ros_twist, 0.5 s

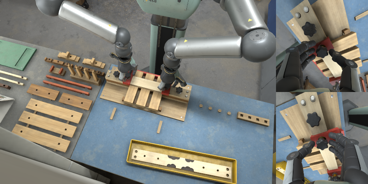R 369 -122 101, -1 0 -100, -97 24 1, 38, tips 0 -29 145, 23 27 147, 0 27 146, -23 27 146. L 371 96 101, 1 1 -100, 84 -54 0, 38, tips 0 28 145, 23 -25 146, 0 -28 147, -23 -26 146. Base. Camera 898 125 1064, -42 -15 -90, -29 96 -3

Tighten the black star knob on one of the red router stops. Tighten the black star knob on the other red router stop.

right_twist: {linear: {x: -0.001, y: 0.000, z: -0.001}, angular: {x: 0.02, y: -0.01, z: 2.18}}
right_gripper: {position: 0.039}
right_thumb: {thumb_x: 0.000, thumb_y: 0.000, thumb_z: 0.000}
right_index: {index_x: 0.000, index_y: 0.000, index_z: 0.000}
right_middle: {middle_x: 0.000, middle_y: 0.000, middle_z: 0.000}
right_ring: {ring_x: 0.000, ring_y: 0.000, ring_z: 0.000}
left_twist: {linear: {x: 0.000, y: 0.000, z: 0.001}, angular: {x: -0.02, y: -0.01, z: 2.19}}
left_gripper: {position: 0.038}
left_thumb: {thumb_x: 0.000, thumb_y: 0.000, thumb_z: 0.000}
left_index: {index_x: 0.000, index_y: -0.003, index_z: 0.000}
left_middle: {middle_x: 0.000, middle_y: 0.001, middle_z: -0.002}
left_ring: {ring_x: 0.000, ring_y: 0.000, ring_z: 0.000}
cmd_vel: {linear: {x: 0.000, y: 0.000}, angular: {z: 0.000}}
